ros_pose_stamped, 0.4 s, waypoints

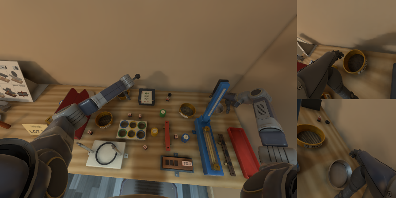R 578 -438 78, 0 0 -100, 87 50 0, 96, tips 15 -25 115, 21 120 115, 4 120 117, -13 120 113, -28 117 92. L 620 233 77, 0 0 -100, -64 -77 0, 96, tips 15 26 115, 21 -119 116, 4 -120 117, -13 -120 113, -28 -117 93. Base. Camera 108 5 714, 60 5 -80, 8 -100 0
right_pose: {position: {x: 0.5782, y: -0.4379, z: 0.0775}, orientation: {x: 0.500, y: 0.866, z: 0.002, w: 0.002}}
right_gripper: {position: 0.0960}
right_thumb: {thumb_x: 0.0148, thumb_y: -0.0255, thumb_z: 0.1154}
right_index: {index_x: 0.0210, index_y: 0.1196, index_z: 0.1154}
right_middle: {middle_x: 0.0039, middle_y: 0.1202, middle_z: 0.1169}
right_ring: {ring_x: -0.0126, ring_y: 0.1203, ring_z: 0.1131}
right_little: {little_x: -0.0283, little_y: 0.1169, little_z: 0.0923}
left_pose: {position: {x: 0.6199, y: 0.2332, z: 0.0769}, orientation: {x: 0.940, y: -0.340, z: -0.002, w: 0.000}}
left_gripper: {position: 0.0960}
left_thumb: {thumb_x: 0.0152, thumb_y: 0.0256, thumb_z: 0.1148}
left_index: {index_x: 0.0209, index_y: -0.1190, index_z: 0.1156}
left_middle: {middle_x: 0.0039, middle_y: -0.1197, middle_z: 0.1171}
left_ring: {ring_x: -0.0126, ring_y: -0.1204, ring_z: 0.1130}
left_little: {little_x: -0.0283, little_y: -0.1169, little_z: 0.0925}
base: {forward: 0.0000, left: 0.0000, turn_left: 0.000}

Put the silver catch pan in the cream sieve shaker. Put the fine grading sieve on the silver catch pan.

right_pose: {position: {x: 0.5781, y: -0.4376, z: 0.0775}, orientation: {x: 0.500, y: 0.866, z: 0.002, w: 0.001}}
right_thumb: {thumb_x: 0.0148, thumb_y: -0.0257, thumb_z: 0.1153}
right_index: {index_x: 0.0210, index_y: 0.1195, index_z: 0.1160}
right_middle: {middle_x: 0.0039, middle_y: 0.1196, middle_z: 0.1164}
right_ring: {ring_x: -0.0127, ring_y: 0.1202, ring_z: 0.1132}
right_little: {little_x: -0.0281, little_y: 0.1169, little_z: 0.0924}
left_pose: {position: {x: 0.6685, y: 0.2530, z: 0.0762}, orientation: {x: 0.964, y: -0.265, z: 0.001, w: -0.001}}
left_thumb: {thumb_x: 0.0151, thumb_y: 0.0258, thumb_z: 0.1147}
left_index: {index_x: 0.0209, index_y: -0.1191, index_z: 0.1156}
left_middle: {middle_x: 0.0039, middle_y: -0.1192, middle_z: 0.1170}
left_ring: {ring_x: -0.0126, ring_y: -0.1207, ring_z: 0.1130}
left_little: {little_x: -0.0282, little_y: -0.1169, little_z: 0.0926}
base: {forward: -0.0002, left: 0.0000, turn_left: 0.000}
